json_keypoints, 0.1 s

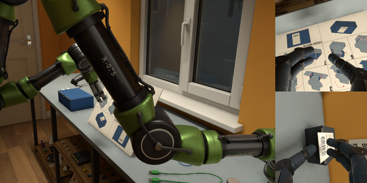R 704 -379 95, 83 34 -44, 47 -1 88, 20, tips 0 -18 145, 12 19 146, -12 18 146. L 397 257 207, 42 0 -91, 31 94 15, 28, tips 0 23 145, 12 -22 147, -12 -22 146. Base. Camera -68 -687 533, 55 79 -28, 82 -57 2
{"right": {"points": [603.6, -419.4, 148.1, 694.2, -378.9, 77.8, 712.9, -379.2, 113.0], "thumb": [0.0, -18.4, 144.8], "index": [11.5, 19.2, 146.0], "middle": [-11.5, 18.0, 146.4]}, "left": {"points": [347.2, 256.8, 316.4, 404.9, 279.8, 211.0, 390.0, 234.4, 204.0], "thumb": [0.0, 23.2, 145.5], "index": [11.5, -22.3, 146.7], "middle": [-11.5, -22.1, 146.5]}, "base": [0.0, 0.0, 0.000]}

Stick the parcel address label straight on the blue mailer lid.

{"right": {"points": [631.6, -420.9, 130.8, 722.3, -380.9, 60.5, 740.8, -381.2, 95.2], "thumb": [0.0, -17.8, 144.6], "index": [11.5, 18.6, 145.9], "middle": [-11.5, 16.4, 146.3]}, "left": {"points": [347.6, 256.7, 316.3, 405.4, 279.9, 210.8, 390.3, 234.1, 203.8], "thumb": [0.0, 23.5, 145.5], "index": [11.5, -22.7, 146.8], "middle": [-11.5, -22.5, 146.6]}, "base": [0.0, -0.1, 0.000]}
